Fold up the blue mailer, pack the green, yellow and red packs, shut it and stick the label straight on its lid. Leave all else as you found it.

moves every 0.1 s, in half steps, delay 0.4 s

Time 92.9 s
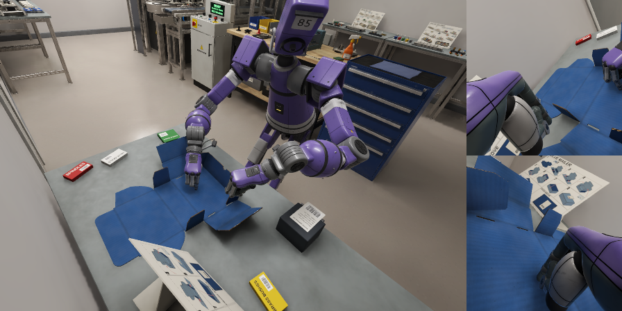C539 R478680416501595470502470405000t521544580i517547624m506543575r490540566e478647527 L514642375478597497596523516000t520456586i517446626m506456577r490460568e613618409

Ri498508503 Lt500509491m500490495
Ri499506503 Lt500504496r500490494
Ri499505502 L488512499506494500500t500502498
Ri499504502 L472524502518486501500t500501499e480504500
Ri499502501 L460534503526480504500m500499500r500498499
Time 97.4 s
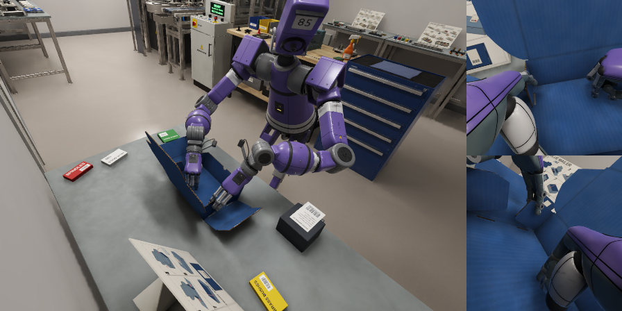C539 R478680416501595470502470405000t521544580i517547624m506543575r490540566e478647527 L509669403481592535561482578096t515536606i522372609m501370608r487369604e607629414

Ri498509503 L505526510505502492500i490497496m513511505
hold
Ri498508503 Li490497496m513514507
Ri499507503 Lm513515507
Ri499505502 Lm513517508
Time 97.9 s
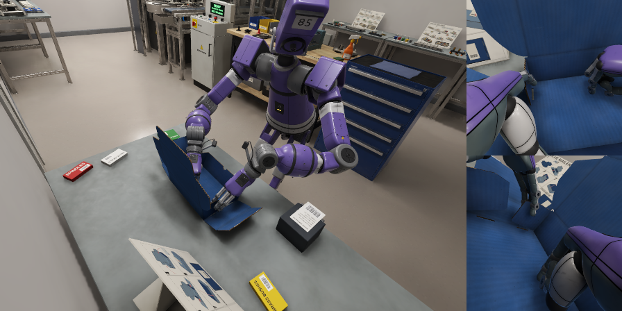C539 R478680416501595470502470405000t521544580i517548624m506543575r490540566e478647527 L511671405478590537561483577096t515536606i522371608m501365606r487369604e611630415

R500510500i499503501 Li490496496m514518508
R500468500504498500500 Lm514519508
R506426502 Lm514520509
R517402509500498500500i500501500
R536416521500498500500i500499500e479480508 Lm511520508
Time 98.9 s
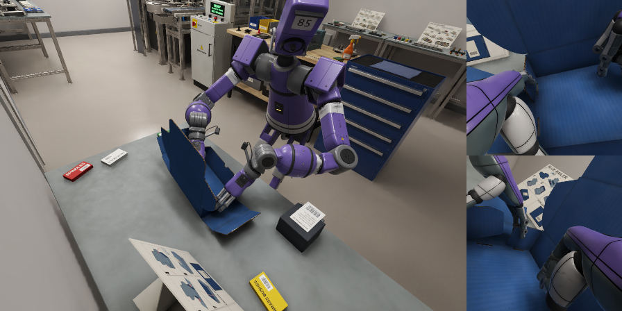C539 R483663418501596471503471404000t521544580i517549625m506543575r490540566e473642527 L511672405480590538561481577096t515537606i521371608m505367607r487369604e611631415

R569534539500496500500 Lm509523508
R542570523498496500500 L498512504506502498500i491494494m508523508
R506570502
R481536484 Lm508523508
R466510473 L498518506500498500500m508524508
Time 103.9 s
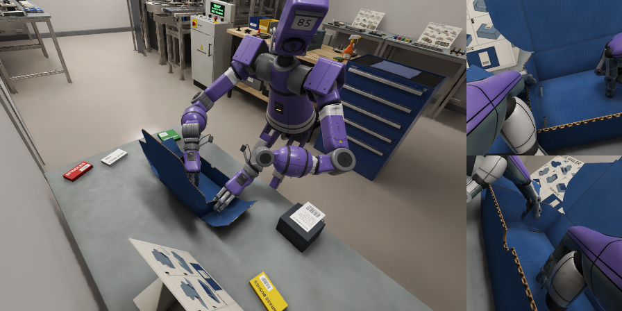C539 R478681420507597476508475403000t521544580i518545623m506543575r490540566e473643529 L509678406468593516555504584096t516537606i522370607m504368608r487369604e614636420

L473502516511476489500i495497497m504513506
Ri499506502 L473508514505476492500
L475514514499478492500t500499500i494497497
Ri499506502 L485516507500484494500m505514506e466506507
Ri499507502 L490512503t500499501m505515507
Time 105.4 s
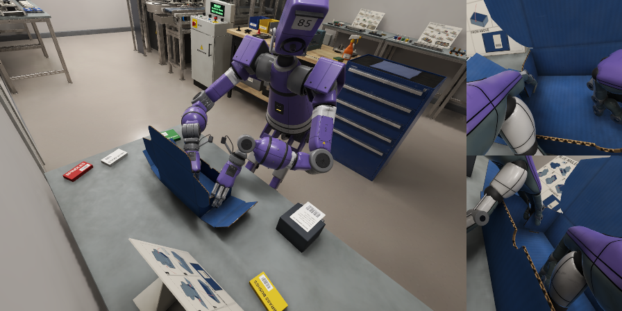C539 R478681420507597475508475404000t521544580i518545624m506543575r490540566e473643529 L500677413470594516525492596096t514537606i522371607m502368607r487369604e595642423

R492400505496496502500i500499500 Li494495496m507519508
R484410521496496500500i501496499 Lt499499499
R469424539496496500500i501495499 Li494495495
R456438556496496500500i501496499
R449450564496496500500
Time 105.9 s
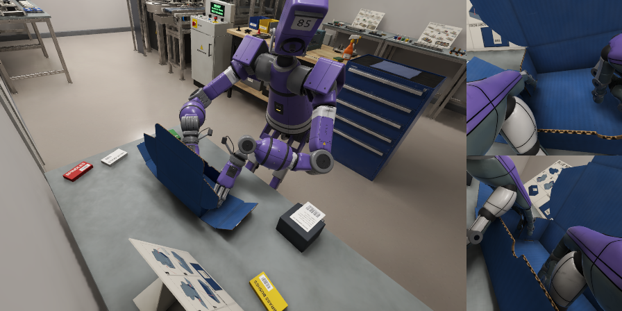C539 R478669421506597475510475404000t521544580i516554626m506543575r490540566e470640529 L500677413467593519524489596096t517537607i521371608m504370608r487369604e596642423

R446456571496496500500 Lt499500500
R444458571496496500500
R442464571496494500500 Lm506515506
R437470569496494500500
R435474569496496500500 Li494494495
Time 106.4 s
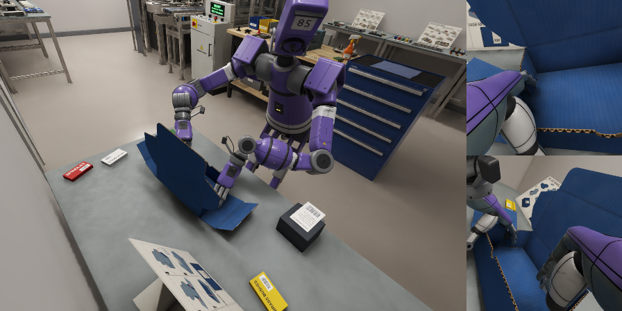C539 R467651434506596471514471405000t521544580i517548625m506543575r490540566e463631540 L500677413467593519524488596096t516536606i521371608m504370609r487369604e596642423

R435474569496496502500 Li494494494m506515505
R456482548 Lt500501500
R482494520
Lm506514505
Lt499500499
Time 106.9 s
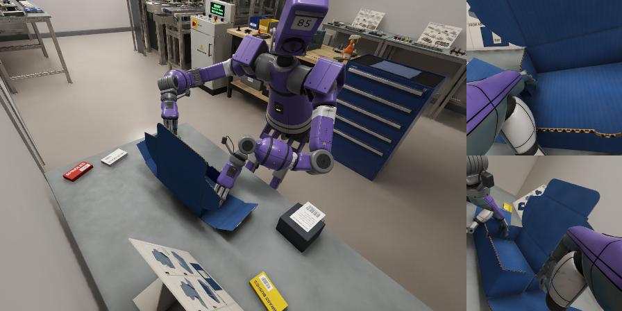C539 R450642453506594467518467407000t521544580i518548625m506543575r490540566e460623558 L500677413467593519524488596096t515537605i521371607m504370609r487369604e596642423

Lt500500499m506513505
Lt499500499
Lt500500499i495494495m506512505
hold
R500500500
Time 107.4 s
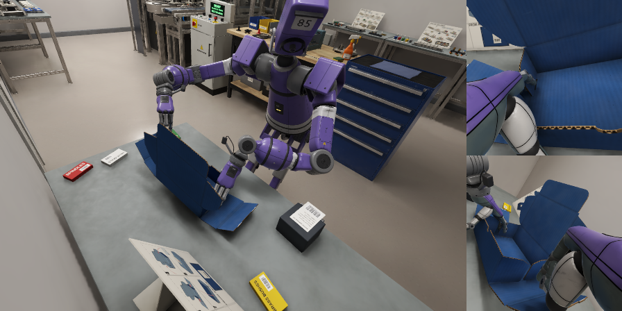C539 R446640457506594467519466408000t521544580i518548625m506543575r490540566e459621563 L500677413468593519524488596096t515537605i521370607m504371609r487369604e596642423

Lm506511505
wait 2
L498510502500500494500t501501499i494496496m506511505
L494512504493500487500
L493514507491500483500m506510505
L494514504491500485500i494497496
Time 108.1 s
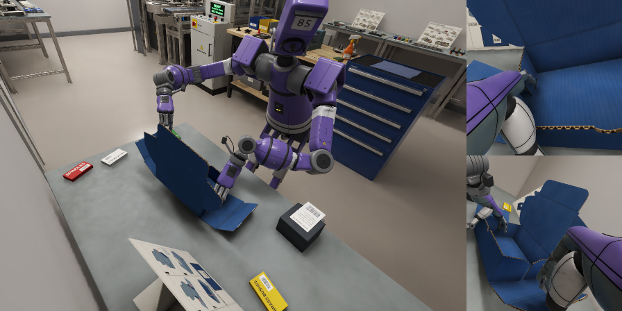C539 R446640458506594467519467408000t521544580i518548625m506543575r490540566e459621563 L500677413468593519524488596096t514537605i521369606m504371609r487369604e596642423

L496514504491500485500
L496512502491500485500
L496510502
L498508502500500496500i495496496m505510504
Li495496497
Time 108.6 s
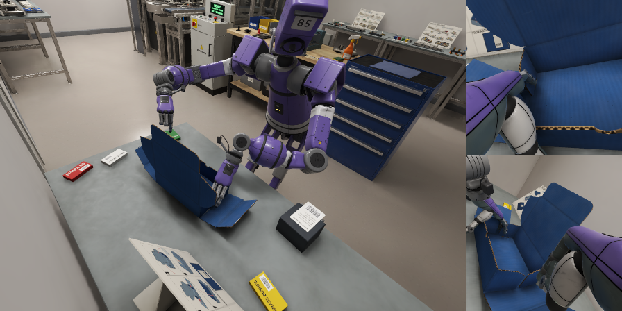C539 R446640458506594467519467408000t521544580i518548625m506543575r490540566e459621563 L499679414477597512523494597096t515537605i521370607m504370609r487369604e590642424

Lm505509504
hold
Rt500500508i499508502 Lt501500499
Rt498492529i497527504 Li494497497m504508503
Rt496467542i498543502
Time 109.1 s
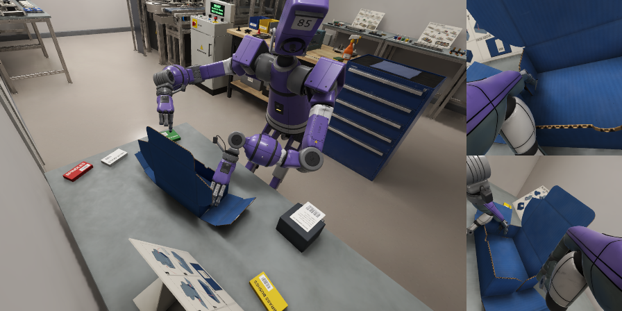C539 R446640457506594467519467408000t521544580i518548625m506543575r490540566e459621562 L499679414484599506523497597096t514537605i521370606m505371609r487369604e586641425

Rt495449533i499544499 Lt502501499i494498498
Rt497455515i500536495 Lm504507504
Rt498472500
Lt502501499i495499498m504507503
Lm504507503
hold
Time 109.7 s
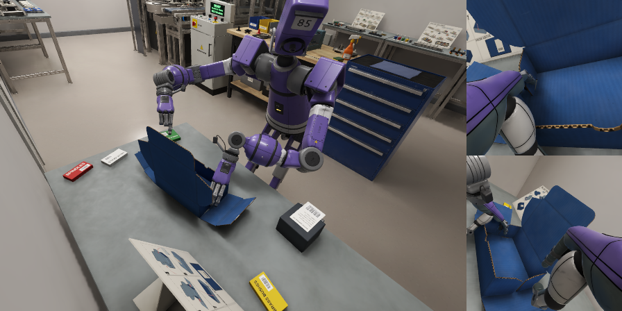C539 R446640458506594467519467408033t517516623i515585629m506543575r490540566e459621563 L499679414484598507523497597096t514537605i521369606m505371608r487369604e587641425

R496502500t500508501i500497501 Lm504506503
R482506505498498500500t500514502i500491502
R467510511t500517501i500489501
R461512511498496502500t500513500i500488500
R461512511498496502500t500512500i500489500 Lm504505502
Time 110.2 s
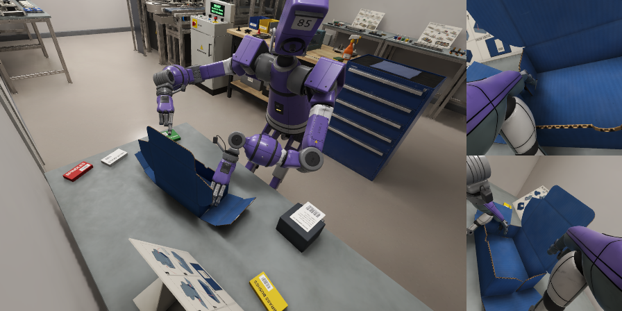C539 R446640458506594467519467408071t515488623i515606624m506543575r490540566e459621563 L499679414484598507523497597096t515537605i521370607m504371609r487369604e587641425

R461510511496496502500t500513500i500487500 Lt500501499
R461510511496496502500t500515500i500487500 Lm503505502
R461512511498496502500i500488500
R461510511498496502500t500502500i500489500 L500508500i496499499
R461510513t500501500i500495500e495494490
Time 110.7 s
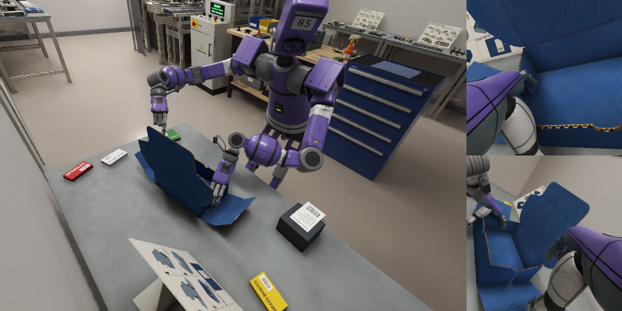C539 R439642460506594466522465409043t515508624i515590625m506543575r490540566e460622562 L499679414484598507523497597096t516537605i521370607m504370609r487369604e587641425

R461512513498498502500t500502500i500496500
R461512511498496502500i500496499m500500499r500500499 Lt500500499
R463516509498496502500t500501500i500498500m500500499r500500499 Lm503504502
R464520507498496502500t500503499i500497499
R468526505498496502500t501509498i501492499m500500498r500500498
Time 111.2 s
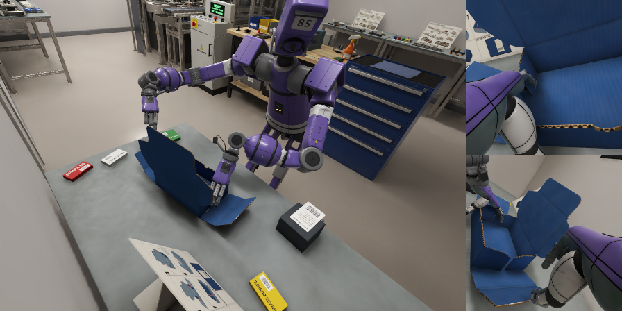C539 R428645463506593463525463411022t515521624i515572625m506543574r490540566e459622559 L499679414484598507523497597096t515537605i521370606m504370608r487369604e587641425

R472530500t500502500i500499500m500500501r500500501 Lt501501499i497499500
R478536496498498502500t500505499i500496499m500500499r500500499
R483538493498496502500t499495501i499505501m500500502r500500502 Li497500500
R487538493498496502500r500500501
R491540491498496502500 Lt501501499
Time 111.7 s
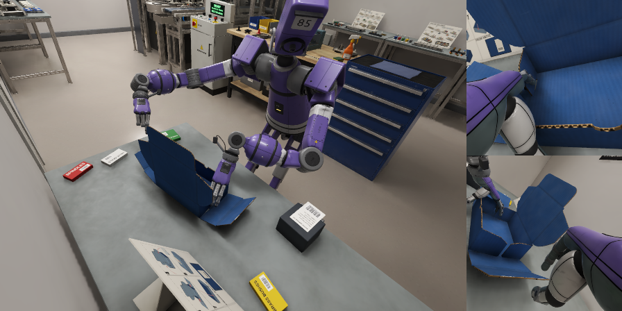C539 R418650465506592461530461413014t515526624i516567624m506543573r490540565e459623553 L499679414484598507523497597096t514537605i521370606m504370608r487369604e587641425

R491538491498498504500
R493532491498498502500 Li497501499m503503502
R495536492500498502500
R503552492500498502500
R511566489 Li497500500
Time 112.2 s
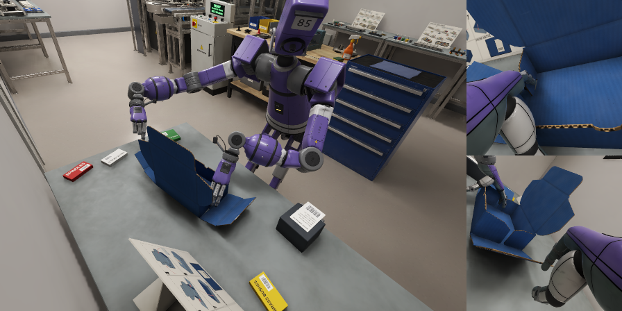C539 R414660464506591459533460415017t515525624i515570625m506543574r490540566e459625545 L499679414484598507523497597096t515537605i521369607m504370608r487369604e587641425

R517558485 Li497499500
R526532476
R543494462
R558462451500498500500e505510532
R566444447500488500500 Li498500500
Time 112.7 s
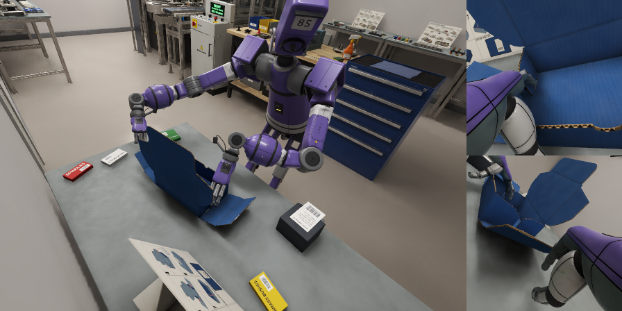C539 R415672461505591458535459416018t515524624i515570625m506543575r490540566e461628538 L499679414484598507523497597096t515537605i521371607m504370608r487369604e587641425

R562440447500476500500
R548450450500470500500
R533466463500472500500 Lm503503502
R518484480498482500500 Li497501500
R505494494
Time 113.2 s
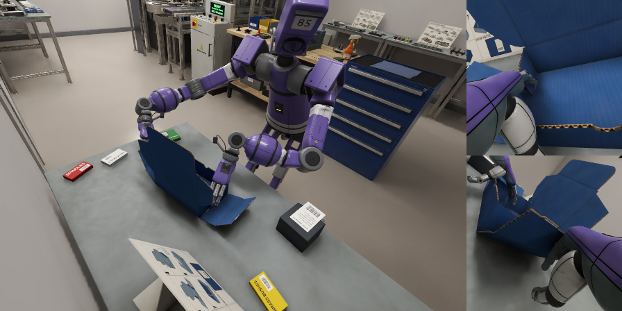C539 R427669451506591459538460417018t515524624i515570625m506543575r490540566e463631541 L499679414484598507523497597096t515537605i521370607m504370608r487369604e587641425

hold
hold
R514494481500486500500 Lm503502502
R531488463500474502500
R539490457502470502500i499501500
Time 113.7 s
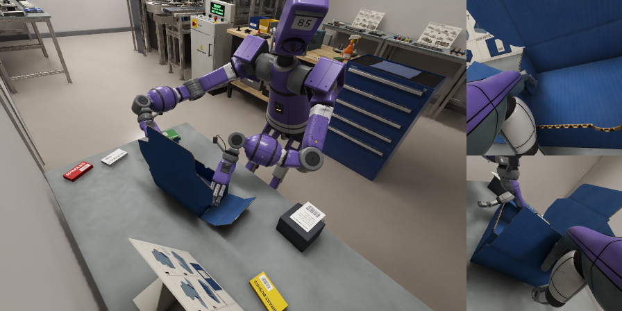C539 R436661443513591460554460426017t515524624i515570625m506543575r490540566e462628532 L499679414484598507523497597096t515537605i521370607m504370608r487369604e587641425

R537498461502470502500
R527512468500472500500 Lm502503501
R516522477500478500500
R513528485502488502500i499505501 Li497500500
R511530491506496505500i499507502
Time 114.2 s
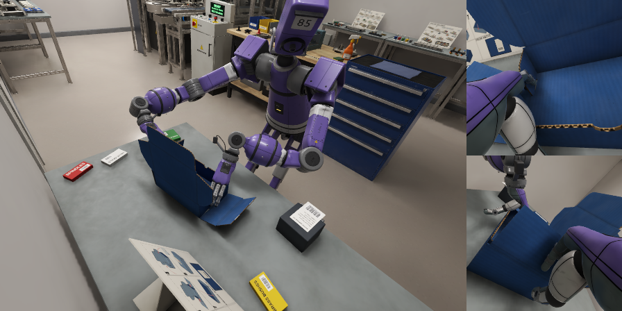C539 R441659438518591463565460435017t515524624i515569625m506543575r490540566e463624522 L499679414484598507523497597096t515537605i521371607m504370609r487369604e587641425

R511526491509500507500
R511522489509502509500i500505501 Lm502502501
R511520489509504511500i501501500
R509520491509504511500t501503500i501498500 Lt500500499
R507520493511502511500t500505500 Li498500500
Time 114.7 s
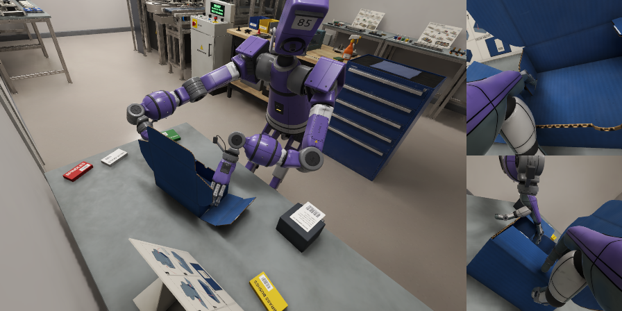C539 R446662433523591467575461446017t515524624i515569625m506543575r490540566e466617508 L499679414484598507523497597096t515537605i521370607m504370608r487369604e587641425

R504520496511502513500
R502516498511504515500t500504500
R498512500511504515500t500499500i500496499
R498510502511502513500t501504499i501491498m500500499r500500499
R496506502511502511500t501505498i501491498m500500497r500500497 Lt501501499
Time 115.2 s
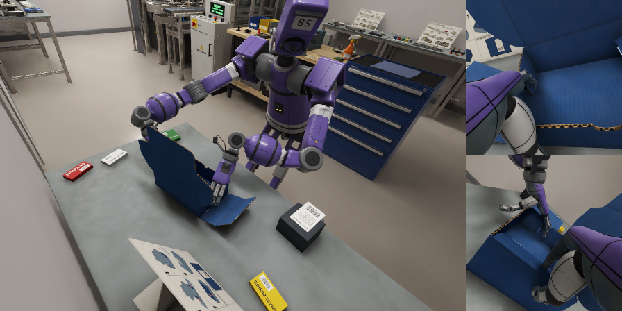C539 R449666430514595473577472443017t515526624i515573626m506543575r490540566e467621510 L499679414484598507523497597096t514537605i521370607m504370608r487369604e587641425

R496508502509504509500
R496508502507502507500i501493499m500500497r500500497
R496514502t500503500m500500497r500501498
R496520502502500502500t500502500r500501498
Rm500500498
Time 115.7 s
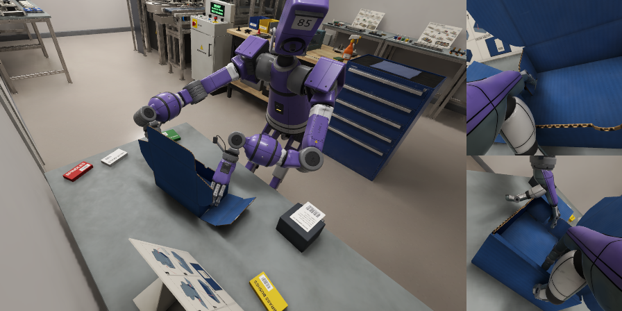C539 R449668430502598483579488439012t515530624i515570625m506543573r490540565e466622511 L499679414484598507523497597096t514537605i521370607m504370608r487369604e587641425

Rt500502499i500495499r500500499
Rt501504499i501493499m500501498r500500498 Li498501500m502502500
Rt501505499i501492498m500501498r500501498
R498506502t500506499i501491498m500501498r500501498
Rt501508498i501491498m500500498r500501498
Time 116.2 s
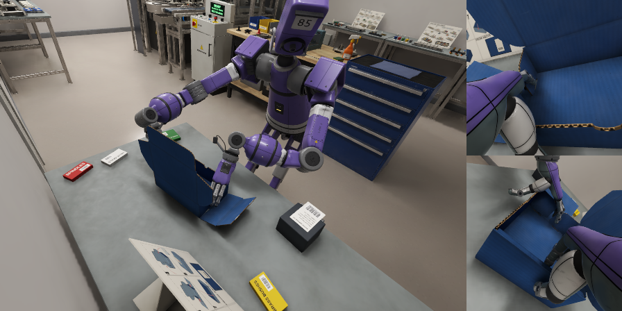C539 R448671431499599485579492439008t515533623i516567625m506543569r490541561e466622511 L499679414484598507523497597096t515537605i521370607m504370608r487369604e587641425

Rt501508498i501490498m500500497r500501498 Lm502502501
R496506498504502498500t501505499i501494499m500500499r500500499
R491506493509500493500t500501500i500499500m500500501r500500501 Lm501502502
R493504491514500497500t500499500i500501500
R499504492517502509500t499498500i500501500
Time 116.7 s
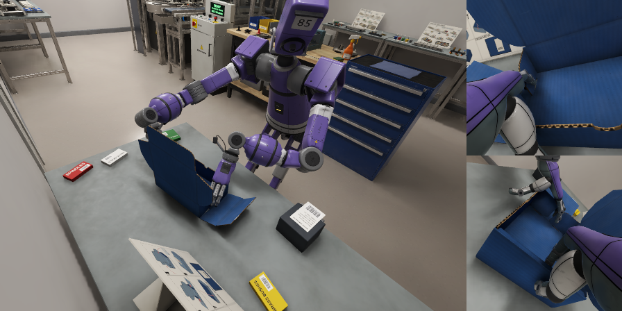C539 R448671431498599485579492439005t515534623i516564624m506544566r490542559e466622511 L499679414484598507523497597096t515537605i521371607m504370607r487369604e587641425

R502500494520502520500t499497500i500502500
R504496494522502526500
R504494494522502526500i500500499e498484494
R505496494522502526500 Li498500500
R506496496522502526500 Lm502503502
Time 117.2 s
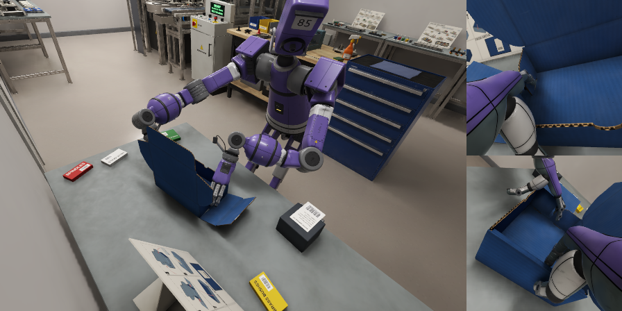C539 R448671430498600494578498438008t516533623i515567625m507544566r490542559e468617504 L499679414484598507523497597096t515537605i521371607m504369608r487369604e586641425

R505498494522502526500
R504500496518502523500i500497499
R502500496t501501499 Li498499500
Rt501502499i501496500
Rt501503499
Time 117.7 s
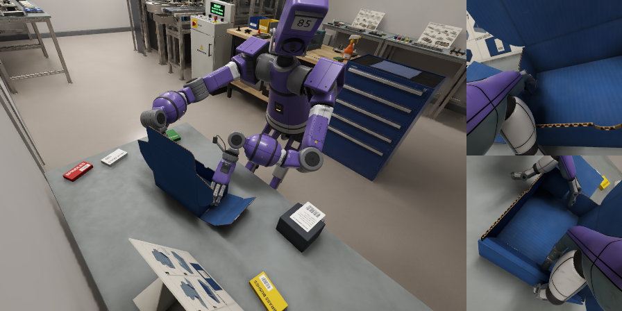C539 R448670429474595515574530439012t515530623i515570624m507544566r490542559e469614501 L499680414484598507523497597096t515537605i521371607m504370608r487369604e586642425

Rt501508499i501494500m500499507r500498507
Rt502521494i502481495m500499505r500498504
Rt503533486i504469487m500500501r500499500 Lm502502501
Rt503532485m500500497 Li498501500
Rt504534485i504470487m500500497
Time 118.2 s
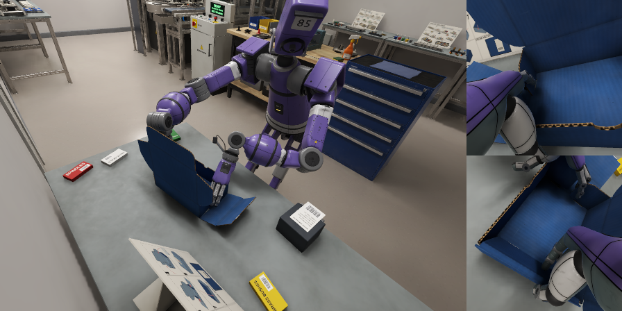C539 R449669429465591522570541441013t515529623i516569625m507544566r490542559e470613498 L498679414484599507523497597096t515537605i521370607m504370608r487369604e586641425

R500502502m500500497r500501497
Rm500500497
R498502500t505533484m500500497r500501497
R500502500502500502500i504476489m500500497r500501498
R500502500t505532484i505476489m500501498r500501498
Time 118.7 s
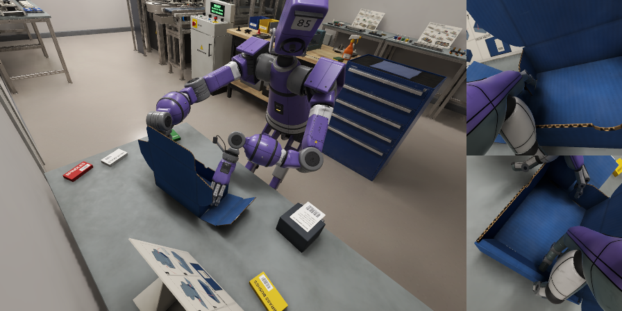C539 R448669429465591521570541441006t516533623i519564624m507543568r490541560e470613499 L499679414484598507523497597096t515537605i521370607m504370608r487369604e587642425

hold
R498502502
hold
hold
hold
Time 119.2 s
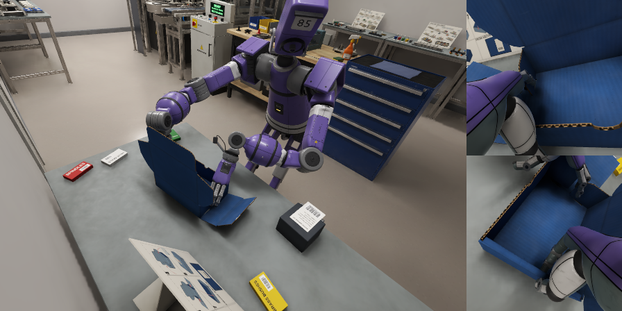C539 R448669429465591522569541441000t515538622i517557623m507544564r490542557e470613499 L499679414484598507523497597096t515537605i521370607m504370608r487369604e587642425

hold
hold
Li499500500
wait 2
R496508500 L508508497498512496500
R498510500 L518508495495524492500i498500500
L523504492497530488500e530480477
L523494490501532486500m501502501
L521482488505532484500t500500501m501501500
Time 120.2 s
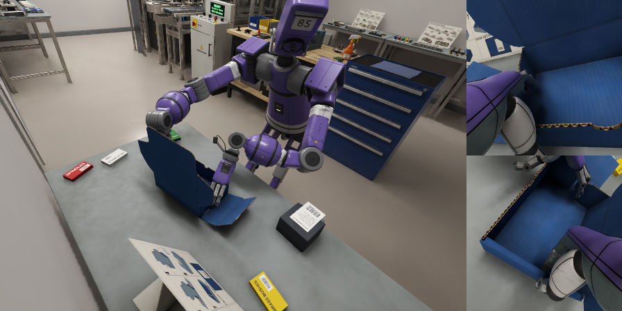C539 R448669430465591522570541441000t515538623i516558623m507544563r490543556e470613499 L499680414484599507524497597096t515537605i521370607m504370608r487369604e587642425

R498510502 L519474488505528482500m501501500
L513456491507520485500t500499501
L508442495509512489500
L502430498508506497500
L498428500506502505500i500500499e499470484
